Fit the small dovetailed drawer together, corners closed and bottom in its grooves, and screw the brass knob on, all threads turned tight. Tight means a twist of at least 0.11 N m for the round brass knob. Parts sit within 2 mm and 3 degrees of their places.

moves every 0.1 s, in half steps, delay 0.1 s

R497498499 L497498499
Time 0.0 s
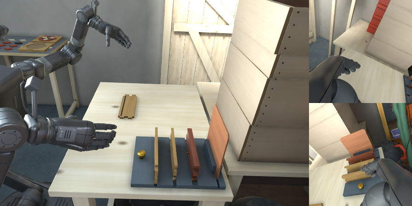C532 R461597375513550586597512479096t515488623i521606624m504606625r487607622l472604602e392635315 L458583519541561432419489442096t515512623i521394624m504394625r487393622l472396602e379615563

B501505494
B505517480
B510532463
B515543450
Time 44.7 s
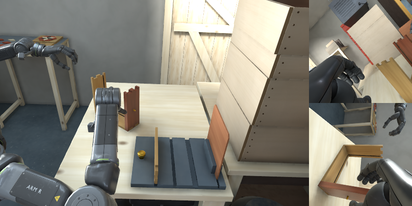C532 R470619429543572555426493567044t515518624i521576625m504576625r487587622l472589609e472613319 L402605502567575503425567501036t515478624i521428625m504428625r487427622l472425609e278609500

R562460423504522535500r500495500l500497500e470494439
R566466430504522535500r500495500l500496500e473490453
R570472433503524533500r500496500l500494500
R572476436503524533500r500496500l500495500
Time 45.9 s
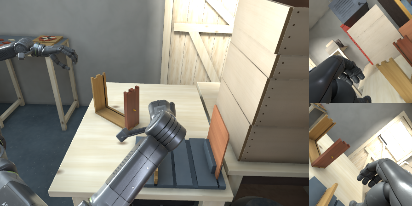C532 R509608391511586550486451586044t515518624i521577625m504576625r488577622l472579609e461612299 L402605501567575503425567501036t515478624i521428625m504428625r487427622l472425609e278609500

R562498455507526528500
R560500456507526528500
R555502459510526529500
R556504461511526528500
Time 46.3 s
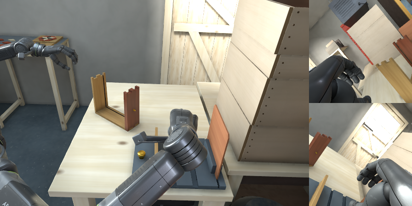C532 R522608382503585553512447584044t515518624i521577625m504576625r488577622l472579609e461613300 L402605501567575503425567501036t515478624i521428625m504428625r487427622l472425609e278609500

R554504462511526528500
R553506463511526528500
R549508465511526528500
R547508466511526528500
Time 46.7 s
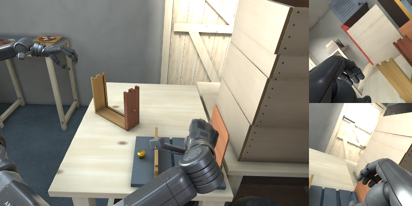C532 R533609375496580560538445575044t515518624i521577625m504576625r488577622l472579609e462613300 L402605501566575503425567501036t515478624i521428625m504428625r487427622l472425609e278609500

R546508467511526528500
R544510468513526527500
R541510472514526529500
R541512475514526529500
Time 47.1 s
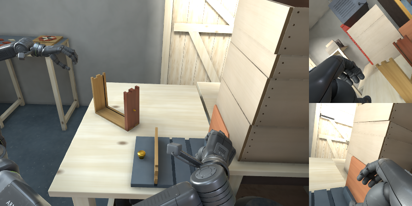C532 R542611369493573568560449561044t515518624i521577625m504576625r488577622l472579609e462614301 L402605501566575503425566501036t515478624i521428625m504428625r487427622l472425609e278609500

R539512476516526528500e502496499
R537514477516524528500
R536512477518524527500
R532514484518524527500
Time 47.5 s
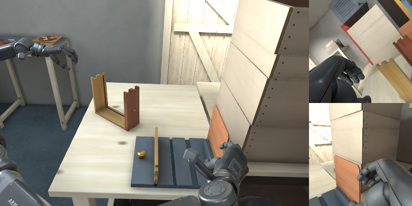C532 R550614364491563577579457544044t515518624i521577625m504576625r488577622l472579609e463614302 L402605501566575503425567501036t515478624i521428625m504428625r487427622l472425609e278609500

R531516485518524527500
R527514487518522527500
R526516490519522529500
R525516495519522529500
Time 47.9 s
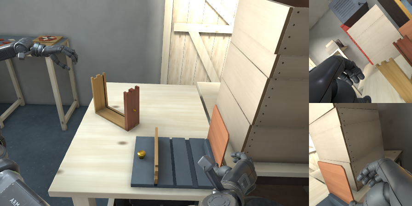C532 R557617362493551586592469526044t515518624i521577625m504576625r488577622l472579609e463615302 L402605501566575503425566501036t515478624i521428625m504428625r487427622l472425609e278609500

R521518500521520529500
R516516504520520528500
R513516511521518529500
R509516520520518528500
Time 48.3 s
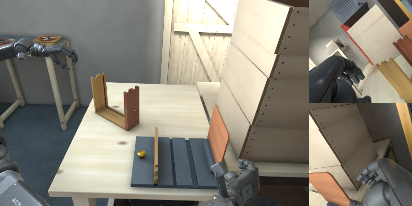C532 R561620362497538593599486509044t515518624i521577625m504576625r488577622l472579609e463616302 L402605501566575503425566501036t515478624i521428625m504428625r487427622l472425609e278609500

R506518543516514521500
R501518559511508515500
R499512547507504508500
R497502520
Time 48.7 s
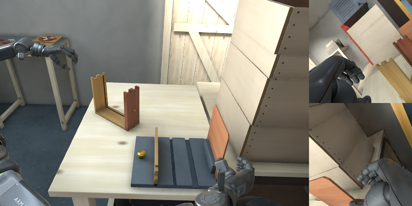C532 R563624371499527596600500501044t515518624i521577625m504576625r488577622l472579609e463617303 L402605501566575503425566501036t515478624i521428625m504428625r487427622l472425609e278609500

hold
hold
hold
R497502523499500498500
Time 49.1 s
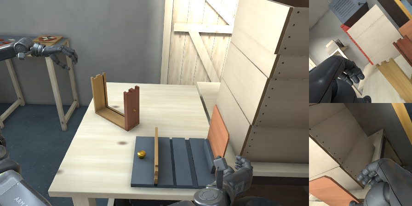C532 R563624372500527596600500500044t515518624i521577625m504576625r488577622l472579609e463618303 L402605501566575503425566501036t515478624i521428625m504428625r487427622l472425609e278609500

R497508543
R496512553497500499500
R498510545
R497508539
